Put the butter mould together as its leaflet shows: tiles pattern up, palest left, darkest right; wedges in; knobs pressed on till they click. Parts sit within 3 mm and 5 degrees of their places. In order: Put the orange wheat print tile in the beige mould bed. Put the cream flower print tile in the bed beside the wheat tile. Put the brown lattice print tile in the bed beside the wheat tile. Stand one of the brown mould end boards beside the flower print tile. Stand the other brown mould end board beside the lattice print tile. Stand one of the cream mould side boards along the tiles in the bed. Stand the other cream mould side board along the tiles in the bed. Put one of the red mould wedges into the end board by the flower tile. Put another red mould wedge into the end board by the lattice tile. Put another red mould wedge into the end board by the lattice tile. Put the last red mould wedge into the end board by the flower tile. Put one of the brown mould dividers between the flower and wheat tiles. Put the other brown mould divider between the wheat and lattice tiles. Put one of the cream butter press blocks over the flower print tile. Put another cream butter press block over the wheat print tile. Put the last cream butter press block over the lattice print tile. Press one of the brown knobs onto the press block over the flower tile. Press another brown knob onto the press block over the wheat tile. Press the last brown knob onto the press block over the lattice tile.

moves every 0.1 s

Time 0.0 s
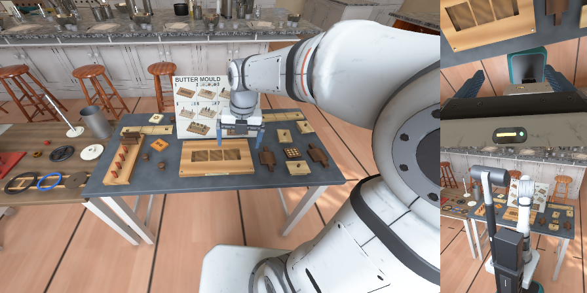C546 R512600349499600499600501492110e537512265

hold
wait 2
R500501500e499494502
Re499489504
Re499486505
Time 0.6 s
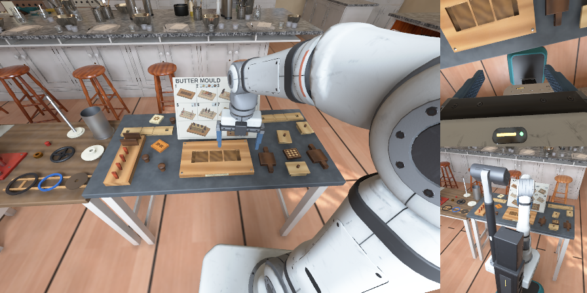C546 R512603350499600499600501492110e537512266

Re498486505
Re498484506
Re498482508
Re498481509
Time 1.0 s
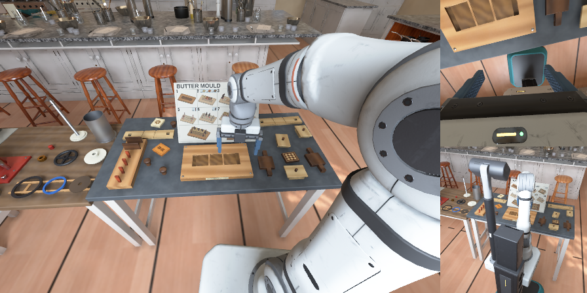C546 R512610350499600499600501492110e536512268

Re497481509
Re497481509
Re497481510
Re497481511
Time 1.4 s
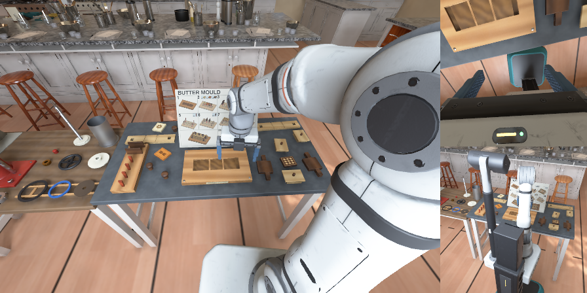C546 R512618350499600499600500491110e535512273

Re497481511
Re497481511
R500499500e497482512
Re497483511
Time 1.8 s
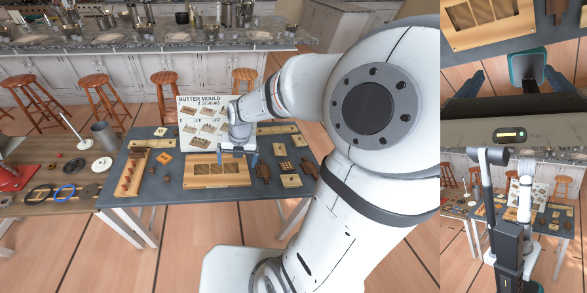C546 R512627350499600499600500491110e534513277

Re497486509
Re498490507
R500499500e499492505
Re499495503
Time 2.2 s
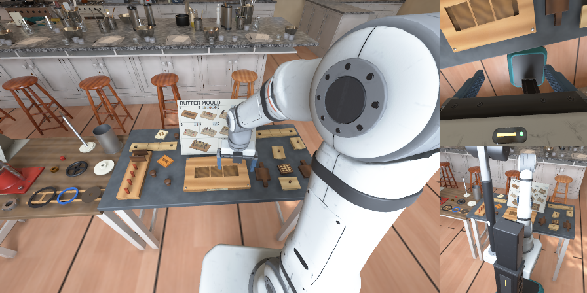C546 R512633350500600499600500491110e533514281

hold
hold
hold
B500500503
B500500509
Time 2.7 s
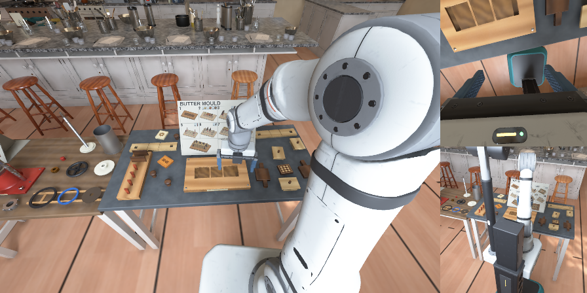C546 R512633350500600500600500491110e533514281

B500500520
R499499499 B500500533
B500500545
R499500500 B500501555
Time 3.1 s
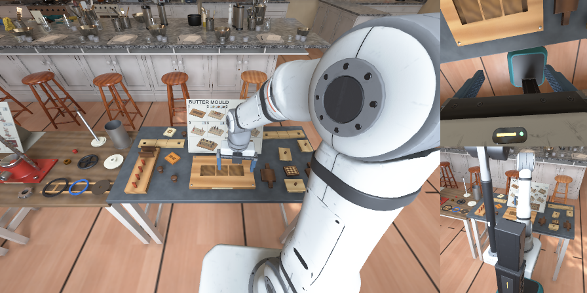C546 R512633349499600500600500491110e533514281

R500500500500499500500 B501501566
R499500500 B502501577
B502502588
B501502599
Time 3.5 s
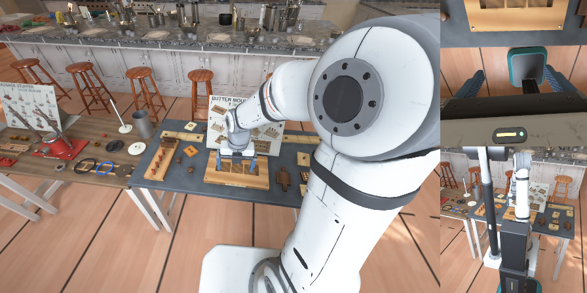C546 R512633349499600499600501492110e533514281

B501503604
B501505609
R499500500 B501505613
B500505617
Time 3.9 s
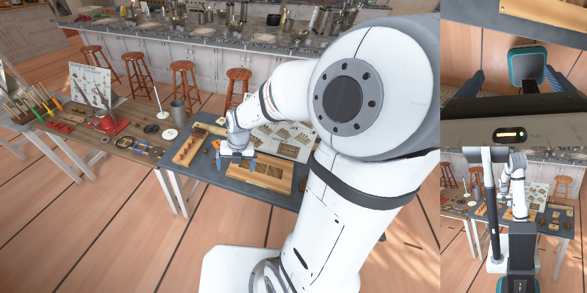C546 R512633349500600499600500492110e533514281

B502508618
B502510614
B498505609
B498507607
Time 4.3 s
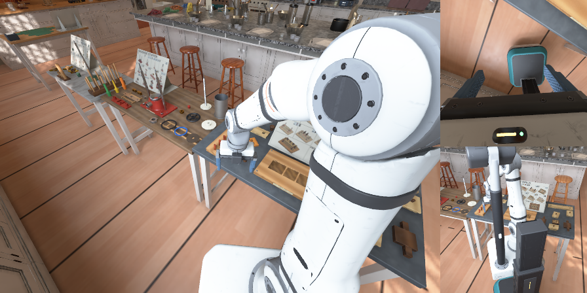C546 R511633350499600500600501492110e532514283

B502513595
B501510590
B500508586
B504513577
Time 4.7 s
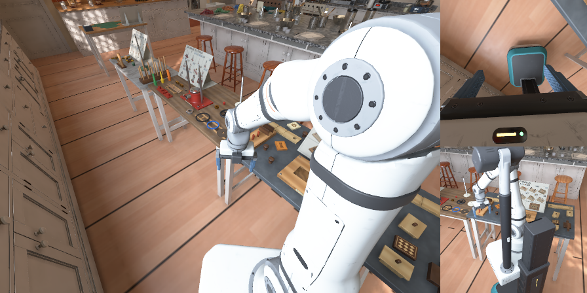C546 R511632350499600500600501492110e532514283

B505513567
R498503504 B503509552
R507497496 B502510548
B501511538
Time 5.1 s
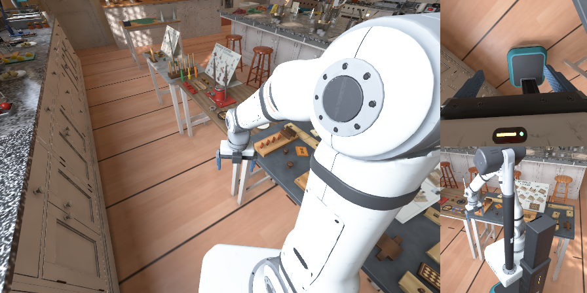C546 R511633350499600500600501492110e531514283

B499511534
B499511527
B502512515
R500501503 B507512508
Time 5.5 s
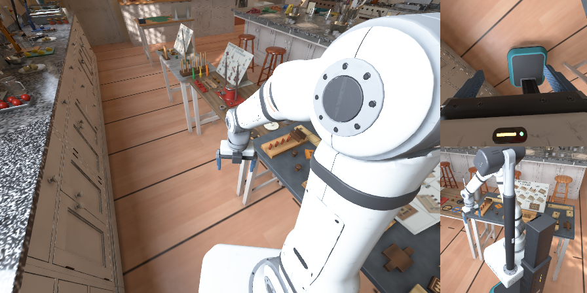C546 R512633349500600499600500492110e533514281

R501500501500501500500 B518512501
B529511492
B535510484
B535509482
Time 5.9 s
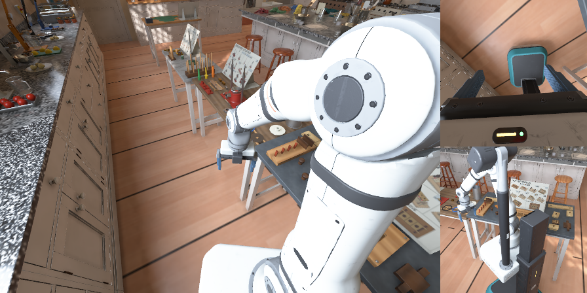C546 R512633349500600500600500491110e533514281

B530509481
R500499498 B521508481
B510508480
B503508476
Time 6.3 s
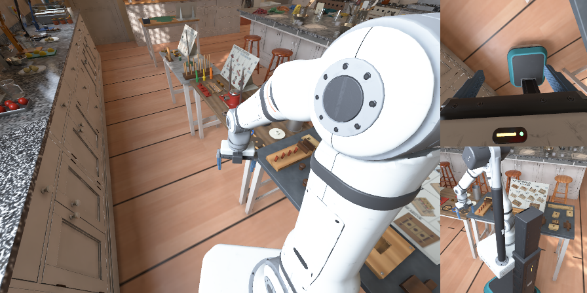C546 R512633349499600499600500491110e532514281

B501508472
B503507465
B504507455
R501500500 B505507441
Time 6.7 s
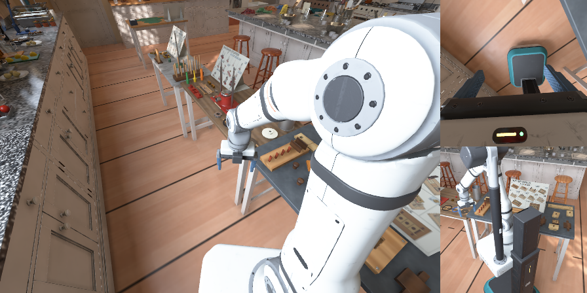C546 R512633349499600500600500491110e532514281

R501500500 B507506427
B508506415
R501500501 B509505402
B510504391
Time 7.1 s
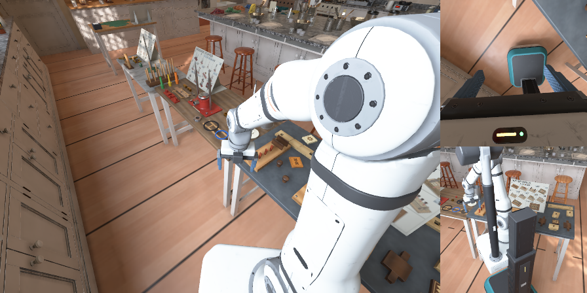C546 R513633350499600500600500491110e533514281

B513502384
B513502377
R501501501 B512502371
B514499371
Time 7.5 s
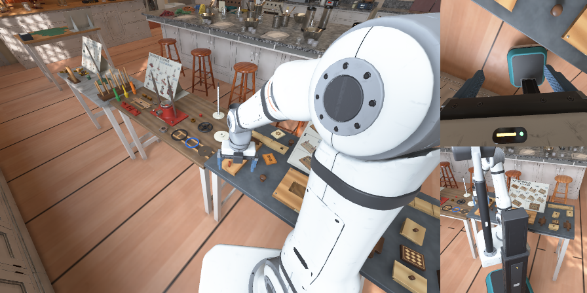C546 R513633350500600500600500491110e532514281

B516496374
R504501503 B512499379
B512497384
B515490405
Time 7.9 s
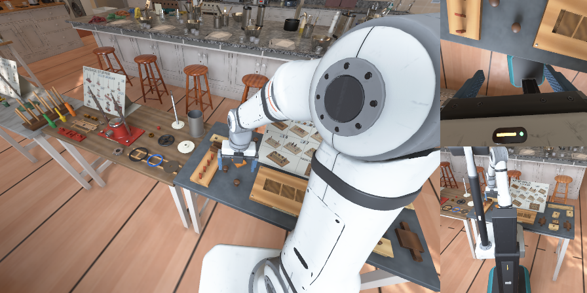C546 R514633350500600500600500491110e533514281

R506501505 B512492412
B510494418
B512489436
B510488449
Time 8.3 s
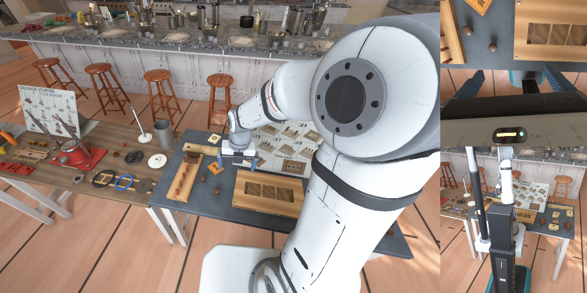C546 R513633350500600500600500491110e533514281

R501501501 B505490458
B504487470
B503486482
hold
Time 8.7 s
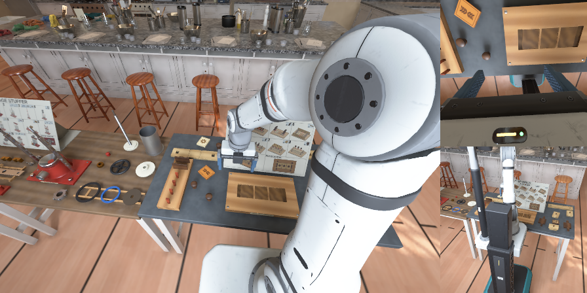C546 R512633349499600499600501491110e532514280

R496499498
hold
hold
hold
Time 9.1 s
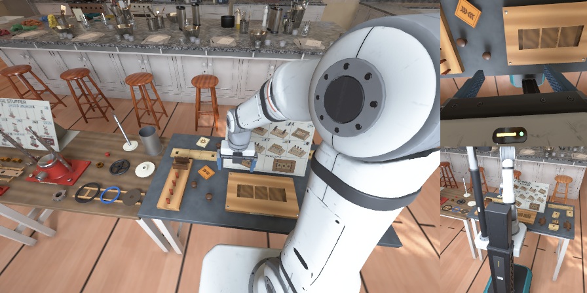C546 R512633349499600500600501491110e533514281

hold
hold
hold
hold
R494499506500504500470 B500500500
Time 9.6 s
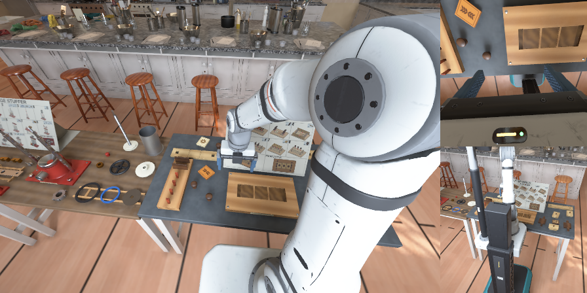C546 R512633349499600500600501491110e533514281

R487499514500508500500
R477504525500514500500
R469509532500519500500
R465509537500522500500
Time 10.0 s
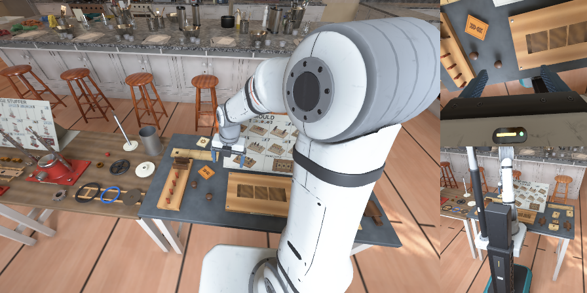C546 R503634359500600499596500472092e528517291

R464509538501522500500
R467519534501520501500
R471532529501518501500
R476541525500515501500
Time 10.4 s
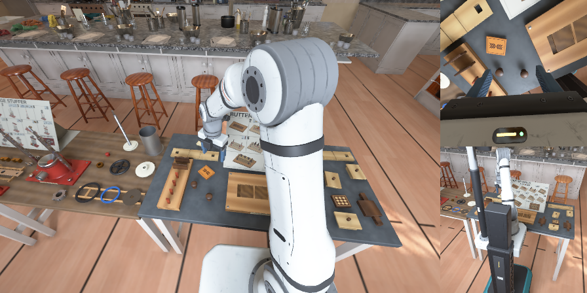C546 R489643373500600500583500445080e519526307

R480545521500512500500
R484549517501510500500
R486550514501509501500
R489548511501507501500
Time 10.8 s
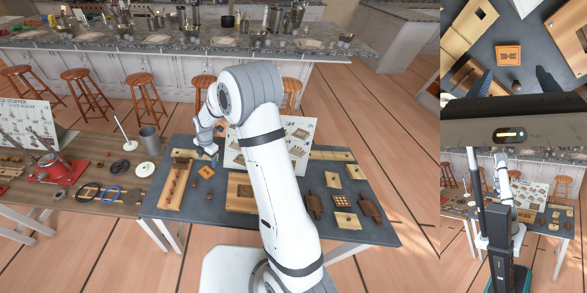C546 R481663381500600499573500432080e510538322

R493542508501504500500
R496531504501502500500
R499520501
R500510500
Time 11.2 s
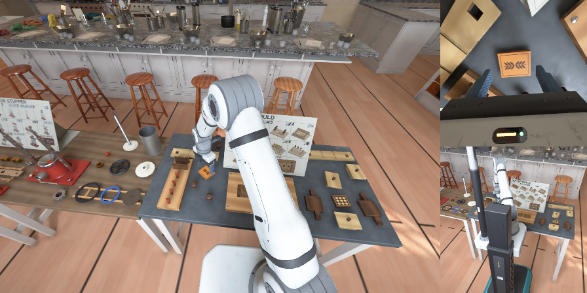C546 R479677383500600500570500429080e506547329

hold
hold
hold
hold
R501505499499500500500
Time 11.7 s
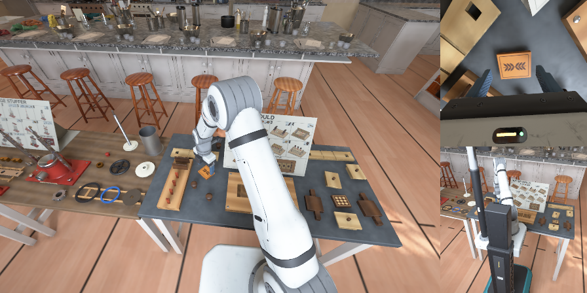C546 R479678383500600500570500429080e506548330

R501510498
R500514498
R500514499
R500513499
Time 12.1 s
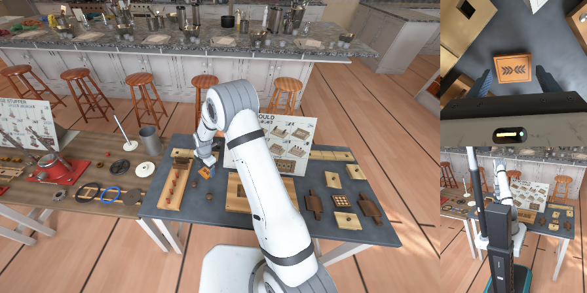C546 R479683383500600500570500429080e505551332

R500510500
hold
R500501500
R500500500500500500460
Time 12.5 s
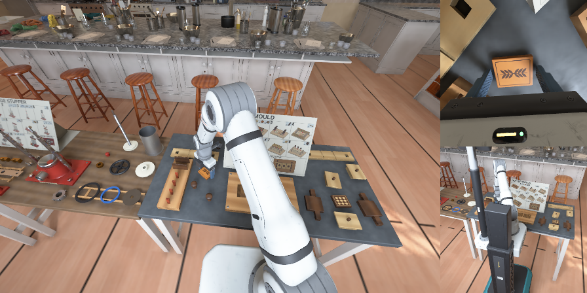C546 R479686383500600500570500429080e504553333

R500500500500500500460
R500500500500500500460
R500499500500500500460
R500499499500500500460
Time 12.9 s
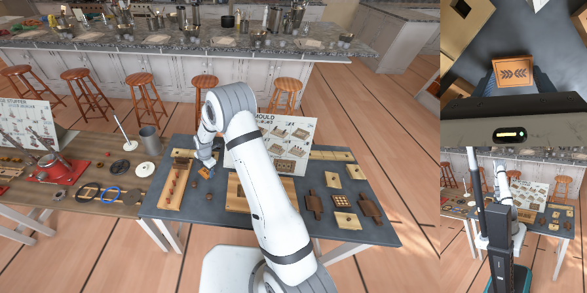C546 R479686383500600499570500429068e504553333

R500499500500500500490
R500500500500500500490
R500500500500500500490
hold
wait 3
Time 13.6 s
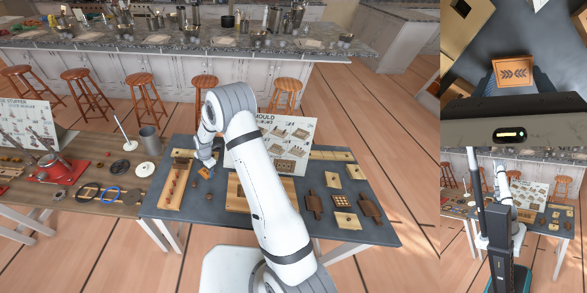C546 R479686383500600499570500429067e504553333

R502491499
R505483498500502500500
R517479492500507501500
R530480486500512500500
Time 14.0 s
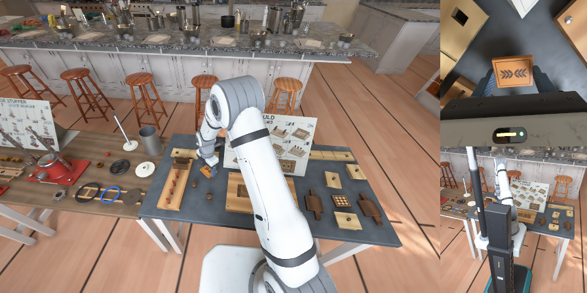C546 R485680381499600500565500424067e507548330

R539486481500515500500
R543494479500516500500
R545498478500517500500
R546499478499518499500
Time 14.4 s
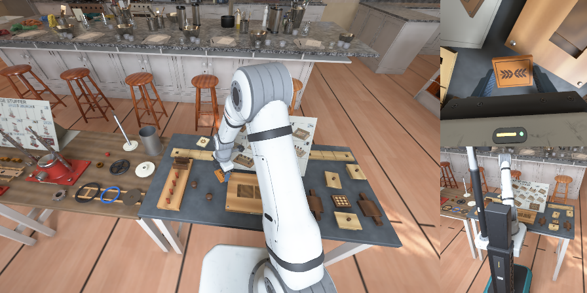C546 R503677372499600500544501410067e517539326

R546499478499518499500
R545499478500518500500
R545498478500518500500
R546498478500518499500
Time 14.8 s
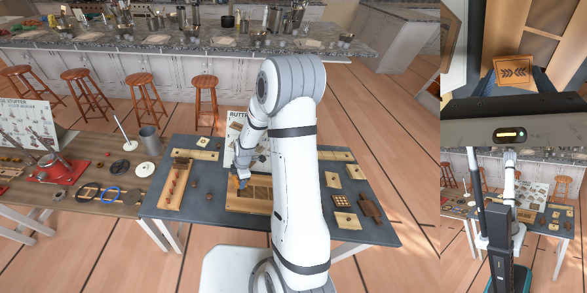C546 R523676363499600500519500402067e528534323

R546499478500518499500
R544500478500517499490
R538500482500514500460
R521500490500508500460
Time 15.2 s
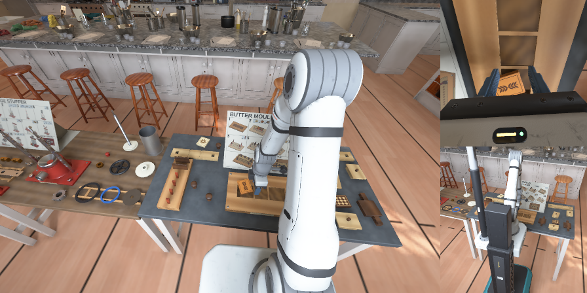C546 R539676355499600500498500400052e539531320

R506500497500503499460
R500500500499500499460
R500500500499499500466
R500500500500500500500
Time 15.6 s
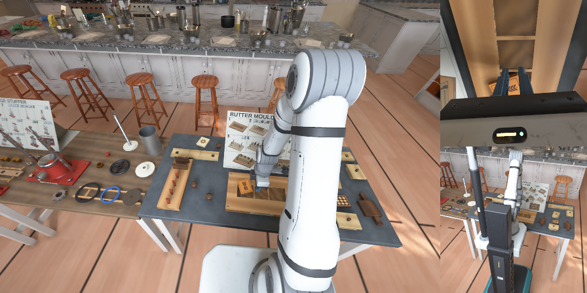C546 R540676354499600500495500400016e540531319

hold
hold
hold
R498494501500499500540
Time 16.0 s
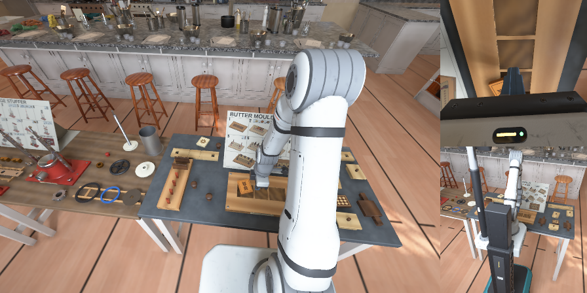C546 R540676354500600500495500400000e540531319

R494489502501497500540
R484490506502491499540
R474494510503486499540
R472498512503485499540
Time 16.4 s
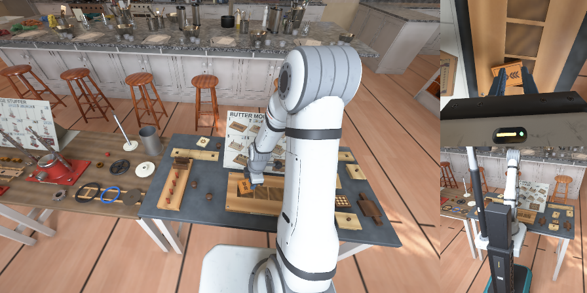C546 R534673357500600503507503400027e536529317

R476501510503487499540
R487505506502492500540
R495508502501497500532
R500506500
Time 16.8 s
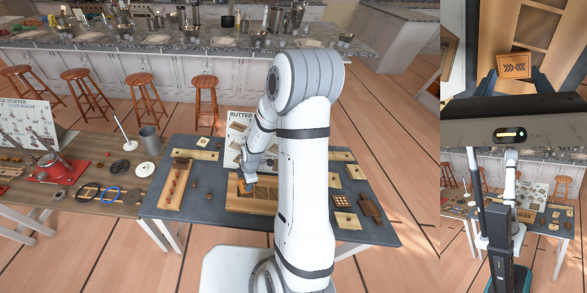C546 R527675359501600506520505402068e532531318

hold
hold
hold
R500507500
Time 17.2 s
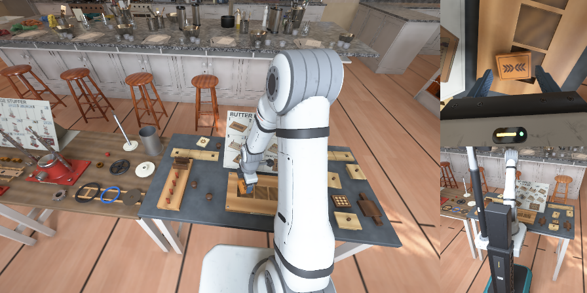C546 R527675360501600506520506402077e532531319

R500513500500500501500
R500516500
R500513500
R500507500
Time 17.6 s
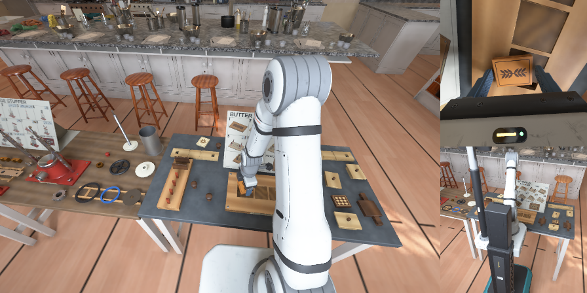C546 R527681359500600506520505402077e532535324

R500502500
hold
R500500500500501500460
R500500500500501500460
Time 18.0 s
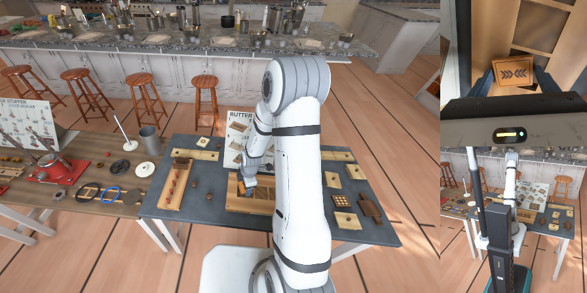C546 R527682360500600506519506402077e532535324

R500500500500500500460
R500500500500499500460
R500500500500500500490
R500500500500500500490
R500500500500500500490
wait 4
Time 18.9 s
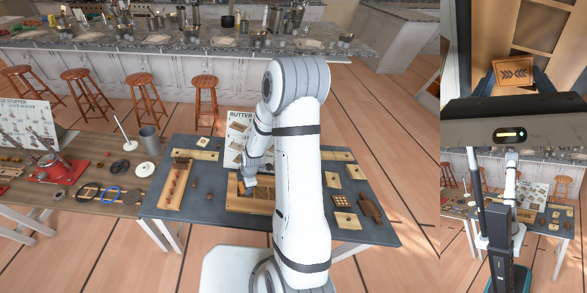C546 R527682360500600506519506402067e532535324

R502492499499501500500
R506484497499503500500
R520485492499509500500
R533492487497516501500
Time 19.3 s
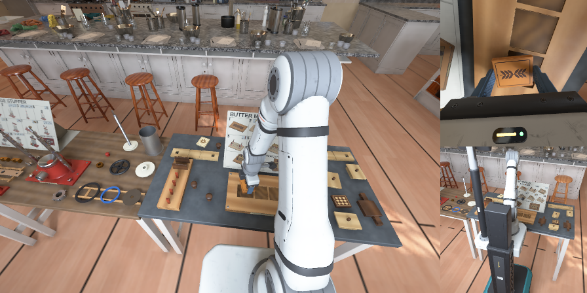C546 R529678359500600505516505401067e534532320

R538497486496519501500
R535500487497517501500
R523504490498511500500
R512507495499506500500
